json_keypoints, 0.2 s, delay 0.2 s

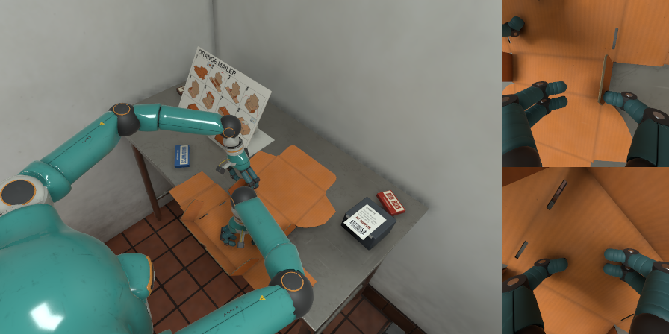R 475 -29 3, 0 1 -100, -71 71 0, 47, tips 0 -32 130, 12 32 130, -12 32 131. L 594 105 73, 3 -26 -97, 2 97 -26, 48, tips 0 33 130, 12 -32 131, -12 -32 131. Base. Camera 115 -438 972, 46 49 -74, 74 -67 2
{"right": {"points": [474.7, -30.1, 122.5, 499.1, -52.6, 2.4, 451.5, -4.9, 2.7], "thumb": [0.0, -32.3, 129.7], "index": [11.5, 32.1, 130.4], "middle": [-11.5, 32.3, 130.6]}, "left": {"points": [590.4, 135.6, 189.0, 594.6, 137.6, 64.4, 593.3, 71.9, 81.8], "thumb": [0.0, 33.0, 129.9], "index": [11.5, -32.2, 131.0], "middle": [-11.5, -31.9, 131.0]}, "base": [0.0, 0.0, 0.000]}

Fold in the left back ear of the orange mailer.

{"right": {"points": [473.9, -29.4, 108.1, 499.0, -54.4, -12.0, 448.6, -3.7, -11.7], "thumb": [0.0, -32.3, 131.6], "index": [11.5, 37.8, 134.5], "middle": [-11.5, 33.4, 133.5]}, "left": {"points": [628.4, 127.3, 171.5, 651.8, 128.8, 49.1, 647.4, 63.7, 66.0], "thumb": [0.0, 32.9, 129.8], "index": [11.5, -32.0, 131.0], "middle": [-11.5, -31.9, 131.2]}}
